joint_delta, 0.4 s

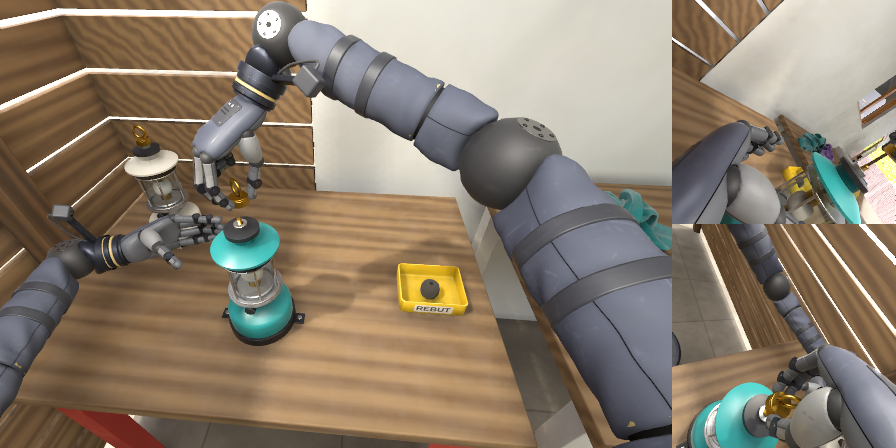R joints 97 6 -75 57 120 -88 -58, 541 69 1085, -1 -1 -100, -41 91 0, 21, tips 15 28 124, 24 63 125, 7 64 125, -10 43 56, -22 41 51. L joints 47 32 -34 52 136 -79 -2, 598 171 953, -48 -88 0, -88 48 0, 96, tips 15 13 123, 21 -106 124, 4 -106 126, -13 -107 121, -27 -102 103. Torso joints 648. Base. Head -9 41. Camera 134 -12 1367, 75 -12 -66, -16 -99 0

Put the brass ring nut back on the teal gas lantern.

R502479501469493500490485t501520494i499492498m499490496r500499500l500500500 L500500500500500500500499t500500500i500500500m500500500r500500500l499498498 B500500500 E501500
